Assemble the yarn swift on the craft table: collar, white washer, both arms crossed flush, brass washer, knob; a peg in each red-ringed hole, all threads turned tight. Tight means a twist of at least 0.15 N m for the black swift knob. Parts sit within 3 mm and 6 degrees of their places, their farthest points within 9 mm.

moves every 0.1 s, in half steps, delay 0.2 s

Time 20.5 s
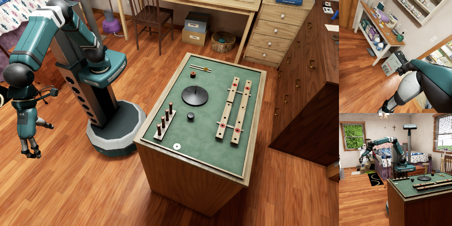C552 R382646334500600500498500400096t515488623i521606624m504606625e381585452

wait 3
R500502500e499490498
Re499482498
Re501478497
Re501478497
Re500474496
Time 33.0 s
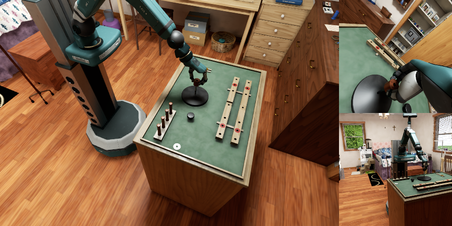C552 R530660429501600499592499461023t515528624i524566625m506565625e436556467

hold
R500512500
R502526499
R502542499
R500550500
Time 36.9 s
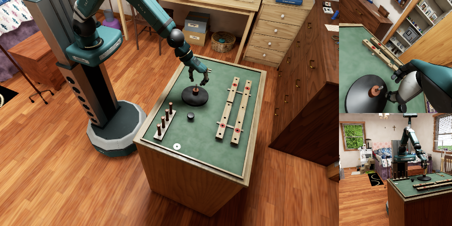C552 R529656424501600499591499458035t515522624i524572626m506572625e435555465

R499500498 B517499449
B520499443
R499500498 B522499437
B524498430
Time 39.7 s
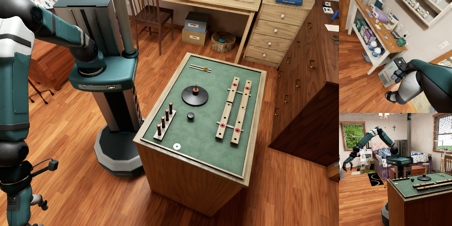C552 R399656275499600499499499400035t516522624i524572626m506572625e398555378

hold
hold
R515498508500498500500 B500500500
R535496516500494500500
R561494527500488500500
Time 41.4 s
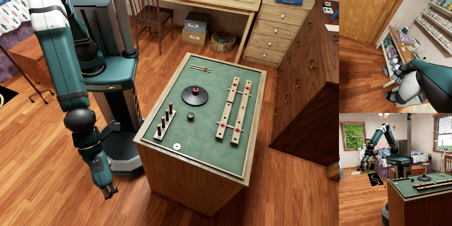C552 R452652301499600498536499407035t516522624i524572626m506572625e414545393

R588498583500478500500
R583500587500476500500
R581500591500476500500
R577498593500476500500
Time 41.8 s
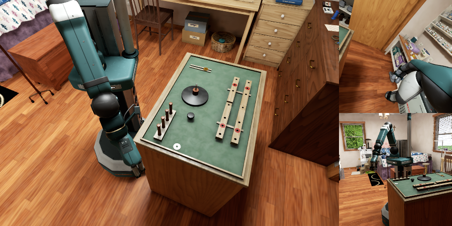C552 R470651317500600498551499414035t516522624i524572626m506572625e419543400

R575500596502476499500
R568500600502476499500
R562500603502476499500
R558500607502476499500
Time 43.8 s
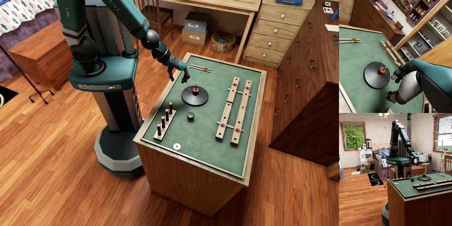C552 R505651425501600498599499490035t516522624i524572626m506572625e416535433

hold
hold
hold
hold
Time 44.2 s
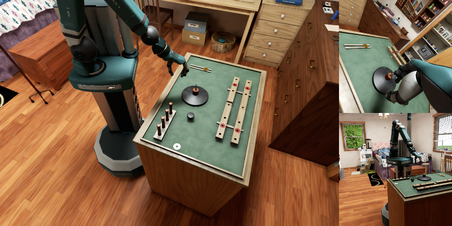C552 R505651433501600498600499497035t516522624i524572626m506572625e415534434

hold
Rt500498500i500501500
Rt499491502i498510502m499492496
Rt499480502i496521502m499476477
Rt500474500i496528499m499475462
Rt501475497i495522496m499484462
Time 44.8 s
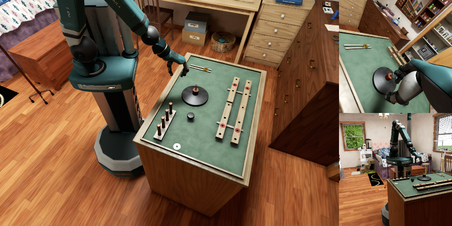C552 R505651433501600499600499497041t515516626i523579627m506566622e415534434

Rm501494473
Rt500492498i495505498
Rm501499494
hold
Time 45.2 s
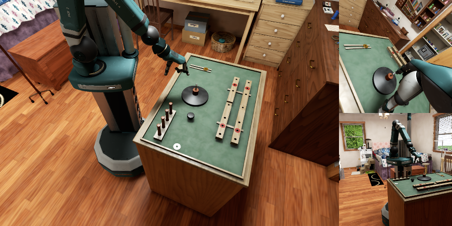C552 R505651433501600499600499497068t515489624i518602625m506544578e415534434

R503500494500502500500t500515501i500488501
R510502481500506500500t500516501i500488502
R519506463500510500500t500513498i500488499
R526510442500514500500t500509493i500489490
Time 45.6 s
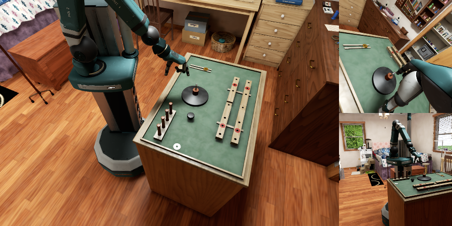C552 R505651433501600499600499496059t515496625i515597626m507543575e415534434

R528514420500520500500t501511485i500489485
R527518405499522498500t501510485i501490485
R525522395499524498500t500506494i500499499
R518526392499524498500t499505498i500496499m500500498
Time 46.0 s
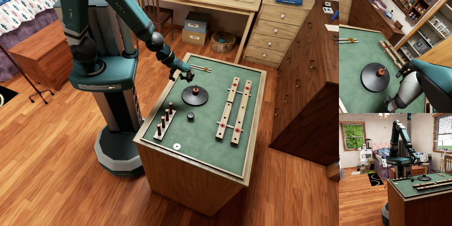C552 R510654420501600499599499484035t516512614i516581614m507543575e421536432

R513528390499524498500t499500500i500500499m500500499
R507528391499524498500t500503499i501494496m500500498
R499530390499524498500t500507498i501492496m500500497
R493534391499522498500t500510498i501490497
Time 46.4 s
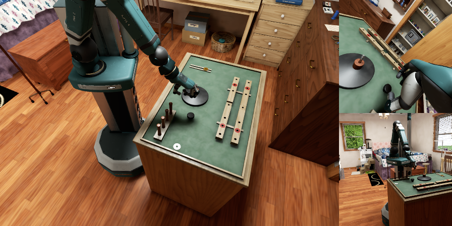C552 R514659399502600499595498468029t516517609i516577610m507543573e430539425

R490536393499522498500t501498498i500503499m500500502
R485538393499522498500
R480540396499522498500t500494499
R474544398497520499500
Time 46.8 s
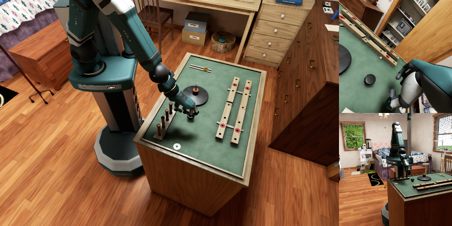C552 R513666377502600499588498453021t516521607i517572608m507543573e437544416

R469548406497518499500
R468550417497518499500
R472546438499514498500
R479540459500510500500
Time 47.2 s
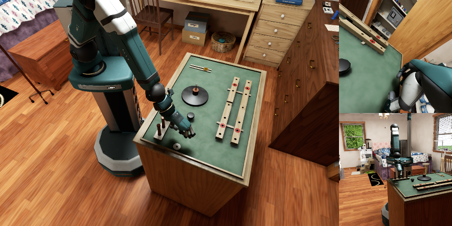C552 R509676358502600498580497441027t516518607i516576608m507543574e441551405

R486528478
hold
hold
hold
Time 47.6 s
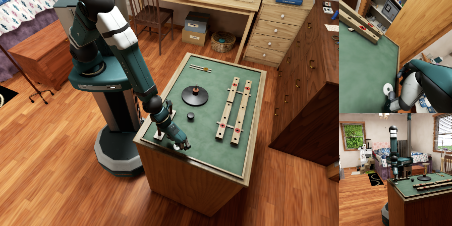C552 R505683351502600498577497436027t516518607i516576608m507543574e444556397

R500500500
R500502500
R500510500
R499518498
R499526498
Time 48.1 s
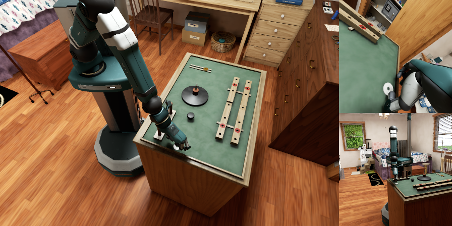C552 R505683351502600497577497436027t516518607i516576608m507543574e444556397

R500528500
R500524500
R500518500
R498510501
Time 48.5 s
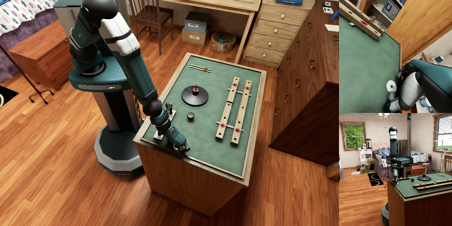C552 R505688350502600497577497436027t516518607i516576608m507543574e446560395

hold
R500504500t501505500i500495500
hold
Ri501495500
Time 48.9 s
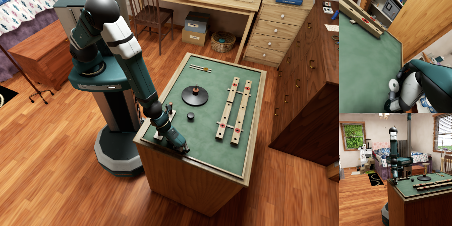C552 R505690350502600497577497436027t516518606i516576608m507543574e448561394

Ri501495500
Ri501495500
Ri500495500
Rt500498500i500495500
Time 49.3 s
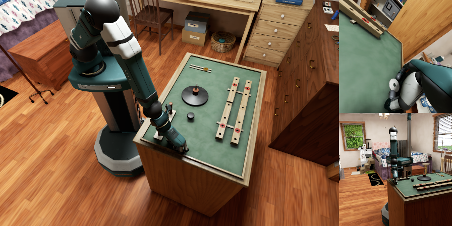C552 R505690351502600497577497436021t516520606i517569608m507543574e448561394

Ri500495500
Rt500502500i500499499
Rt501506499i501499498m500500497
R500498500
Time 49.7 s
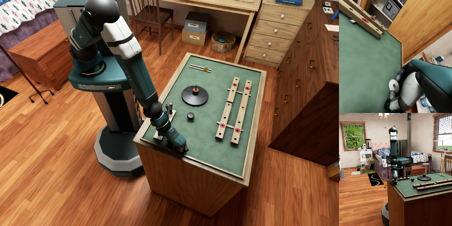C552 R505690350502600497577497436020t516519606i518564608m507543574e448561394

R500492500i500497499m500500497
R500484500i500495498m500500497
R500478500i500494498m500500497
R500474500t499502499i501494498m500500497
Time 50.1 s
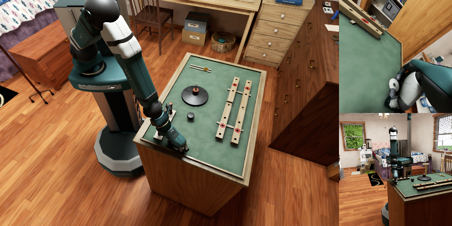C552 R505689351502600497577497436017t517523606i517567608m507543571e447561394

R500472500
R498476501m500500497
R498488501
Rm500500497
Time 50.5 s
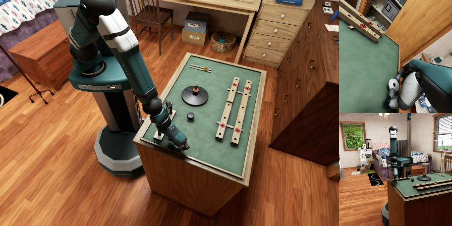C552 R505684351502600497577496436017t517523607i517567608m507543567e445557397

hold
hold
R503488510500498500500m500501498
R507476523500494500500
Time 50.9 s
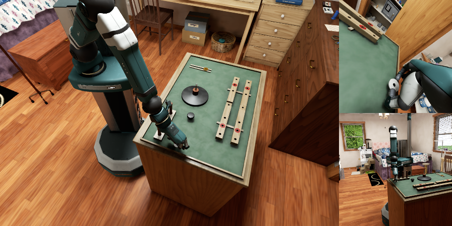C552 R505683351502600497577497436017t517523607i517567608m507544564e444556397

R516464548500490500500
R522460569500486500500
R528460589500480500500
R533462598500478500500
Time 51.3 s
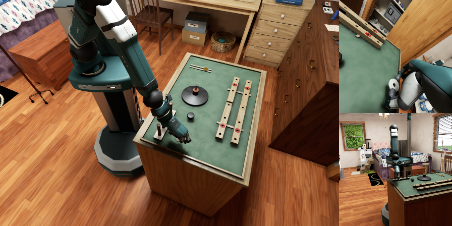C552 R507678357502600497580496440017t517523607i517567608m507544563e443553401

R535466606500476500500
R535470608502476499500
R535472608502476499500
R536474610502476499500
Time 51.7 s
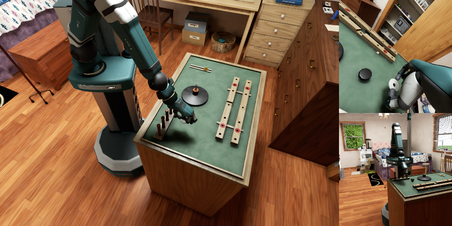C552 R514670377503600497589496454017t517523607i517567608m507545562e440547412

R537478611500474500500
R537480611501474502500
R537482611501474502500
R536486612502476499500
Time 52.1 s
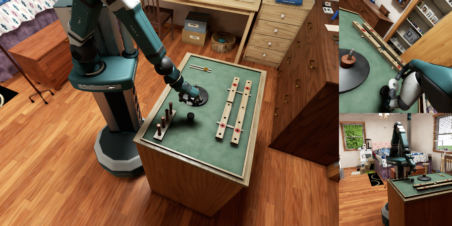C552 R522665401503600498596496472017t517523607i517567608m507545562e439544423

R533492607502476499500
R530496597502480499500
R524504573502484499500t498502499m500501500
R515508551500490500500
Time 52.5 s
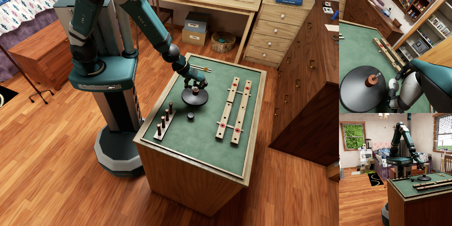C552 R528663420503600498599497487017t517523607i517567608m507545562e440544428

R508508528500494500500
hold
R500500504
hold
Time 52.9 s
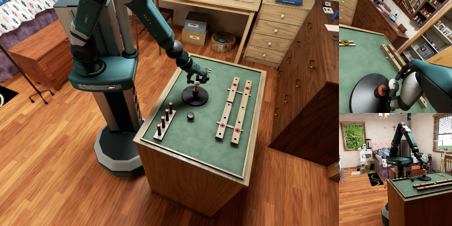C552 R531664428503600499600497494018t516523607i517567608m507545562e443545432

hold
R500500500
R500504500
R499510503
R497514504
R497514504500500500500
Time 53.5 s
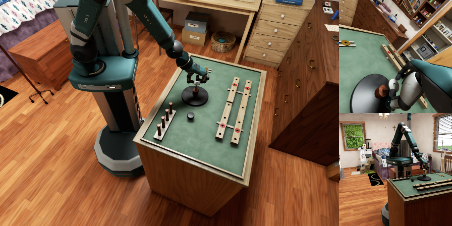C552 R531665429503600499600496494018t516523607i517567608m507545562e444546432

R498512501
hold
hold
hold
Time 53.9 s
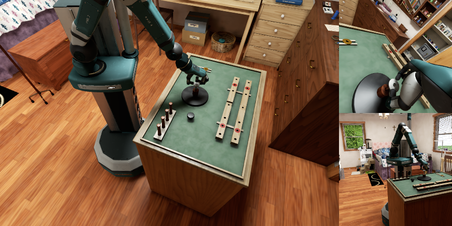C552 R531667429503600499600496494018t516523607i517567608m507545562e445546432

R500510500
R502522499
R501534497
R499538498
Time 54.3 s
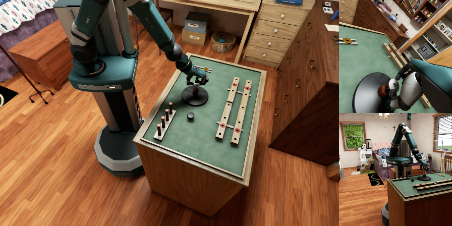C552 R531669429503600499600496494018t516523607i517567608m507545562e446547432

R500534500
R500522500i501496499
R500510500t500501500i500499500
Rt500499500i500501500
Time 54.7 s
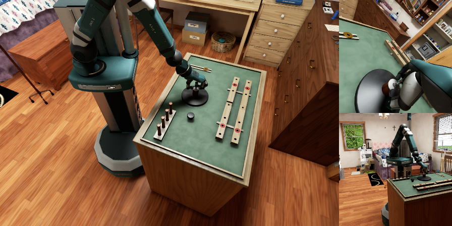C552 R531676429503600499600496494018t516523607i517567608m507546562e451551431

Rt500496500i500503499
Rt499494500i499506499
Rt500497500i499506500m500501504
Rm500498508
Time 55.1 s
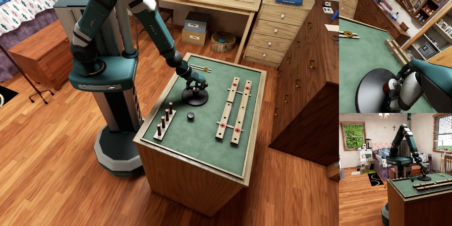C552 R531676429503600499600496494021t516521607i517569608m507546562e452551431

Rt501501499m500498511
hold
Rm499500507
Rm499501507
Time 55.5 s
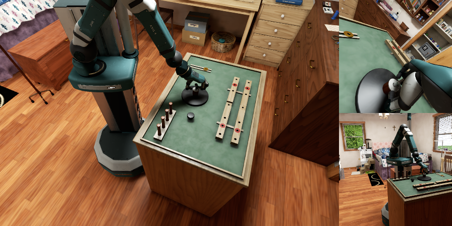C552 R531676429504600499600496494024t516519607i516574608m507543572e452551431

Rm500500503
R500498500m500500498
R498488501
R498474501m500500497
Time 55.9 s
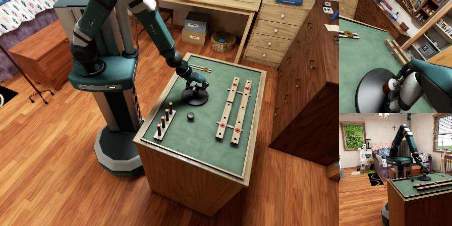C552 R531676429503600499600496494024t516520606i516574608m506544578e452551431

R498456501
R500442500
R500434500
R500436500
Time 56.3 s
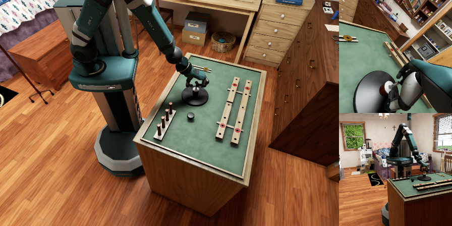C552 R531670429504600499600496494024t516520606i516574608m506544574e448548432

R500448500
R500464500
R500482500
hold
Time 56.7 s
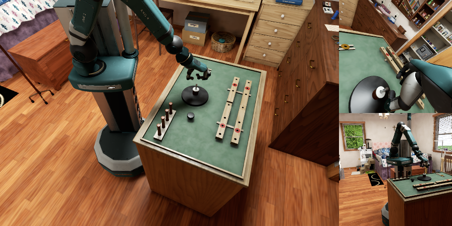C552 R531657429504600499600496494024t516520606i516574608m506544574e439543432

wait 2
Rt500500501i500501502m500500501
Rt501495508i500508510m500501511
Rt501485516i503519516m499514534
Rt499475515i503526513m499536546
